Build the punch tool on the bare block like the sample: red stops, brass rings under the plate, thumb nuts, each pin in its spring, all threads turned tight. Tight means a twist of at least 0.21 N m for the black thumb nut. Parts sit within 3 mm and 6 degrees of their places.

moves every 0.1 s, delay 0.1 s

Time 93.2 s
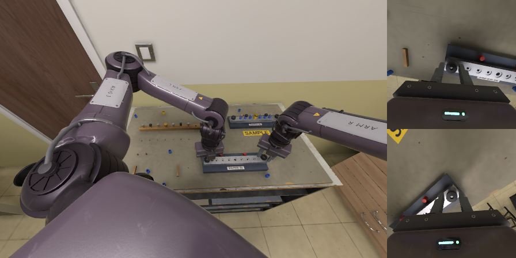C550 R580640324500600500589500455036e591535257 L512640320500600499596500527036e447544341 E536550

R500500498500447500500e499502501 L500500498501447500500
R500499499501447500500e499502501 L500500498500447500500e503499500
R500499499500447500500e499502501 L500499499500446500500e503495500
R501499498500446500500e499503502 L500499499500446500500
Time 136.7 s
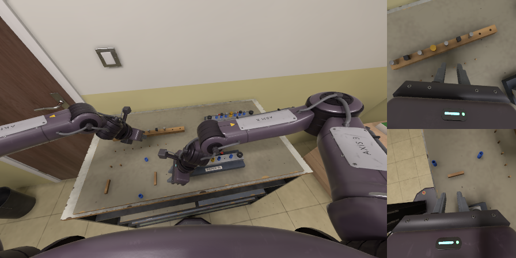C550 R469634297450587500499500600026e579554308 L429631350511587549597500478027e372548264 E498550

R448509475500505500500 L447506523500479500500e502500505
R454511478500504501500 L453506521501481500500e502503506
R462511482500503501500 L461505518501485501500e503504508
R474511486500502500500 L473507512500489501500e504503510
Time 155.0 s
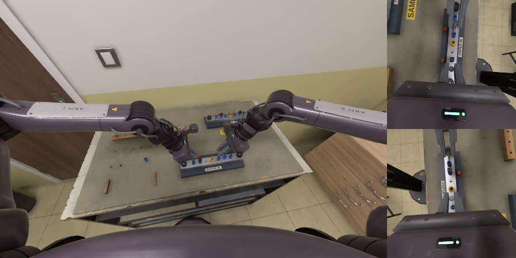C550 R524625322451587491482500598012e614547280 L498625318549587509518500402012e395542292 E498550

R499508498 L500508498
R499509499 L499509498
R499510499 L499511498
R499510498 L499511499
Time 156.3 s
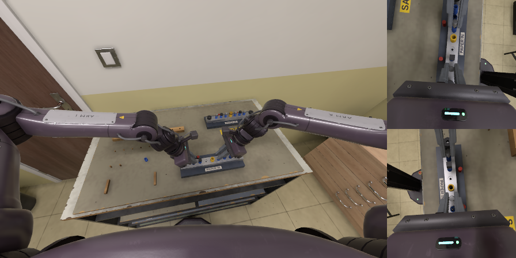C550 R524634322451587491482500598012e613550281 L498634318549587509518500402012e396547294 E498550

R500502499 L499502499
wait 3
R499499499500500500514 L500499499500500500514
hold
hold
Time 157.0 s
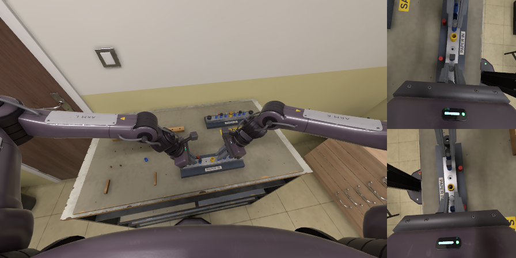C550 R524635322451587491482500598012e613550282 L498635317549587509518500402012e396547294 E498550

hold
hold
hold
L497494500
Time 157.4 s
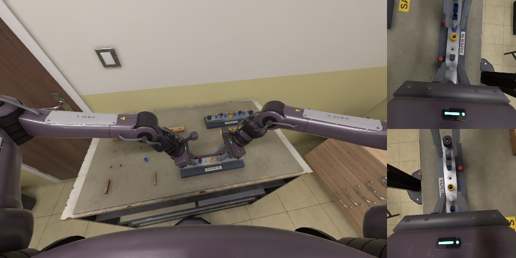C550 R524635322451587491482500598026e613550282 L498635318549587509518500402026e396547294 E498550

L494484502
R497494498 L483481509500498500500e489487490
R493483498 L465486521500496500500
R479481500500502500500 L452492530500495500500
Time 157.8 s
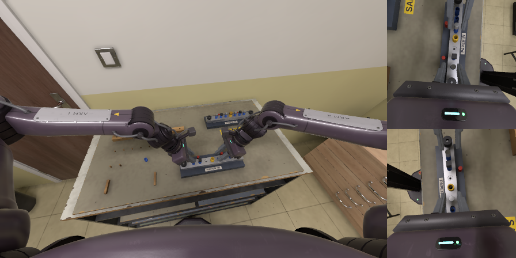C550 R524634322450586491482500598026e613550282 L495629320549587509519500402026e393544291 E498550

R458488502500504500500 L445496534500495500500
R442495502500504500500e467500535 L442499536500495500500
R435499503500505500500e458500539 L441502536500494500500
R433502503500506500500 L443503536500494500500
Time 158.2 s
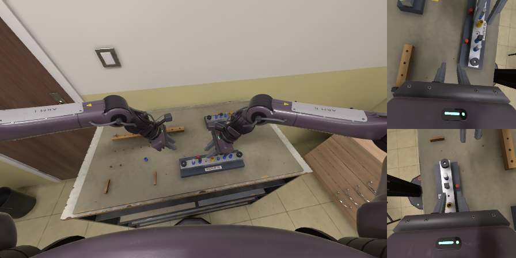C550 R508628323450586493487500599026e605549291 L472627335548587513526500404026e382543280 E498550

R433504501500506500500 L444503536500494500500
R433505501501506500500 L444505534500494501500
R434507502501506500500 L445506534501495501500e501500502
R435509503501506500500 L449508533501495500500e506500508
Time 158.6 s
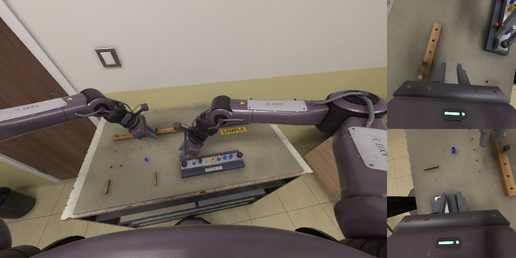C550 R478630324450587498496500600026e582552306 L446629351547587517535499406026e379544275 E498550

R435511503500506500500 L456509529500495500500
R440513502500505501500 L467510521500496501500
R450515502501505501500 L478510514
R463515501501504500500 L488508507
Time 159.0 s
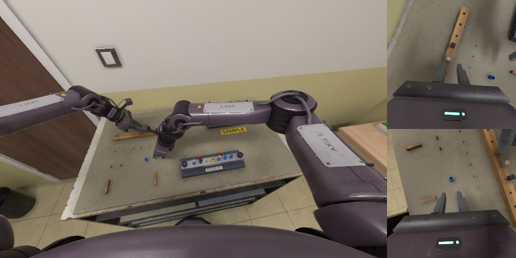C550 R449636325450587501504501600026e556557311 L426634364546586521541500409026e382545278 E498550

R476513501 L496505503501499501500
R488511501501501501500 L500503500
R496508500501501501500
R500504500 L502499499500500500500
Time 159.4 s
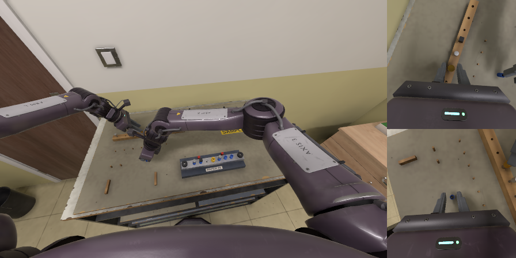C550 R436642326450587504508500600026e542561310 L423637366545587522542501409026e383546280 E498550

hold
hold
hold
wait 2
R503499499 L502498498
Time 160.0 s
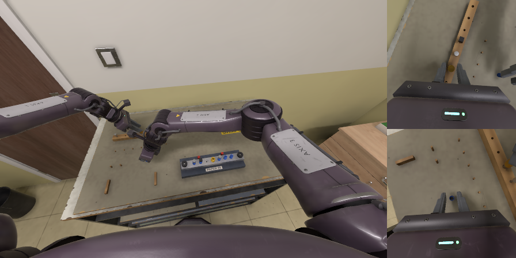C550 R436643326450587504508500600026e542562310 L423637366545587521542500409026e383546280 E498550

L503498498
hold
hold
hold
R501505498 L501505499500500500507
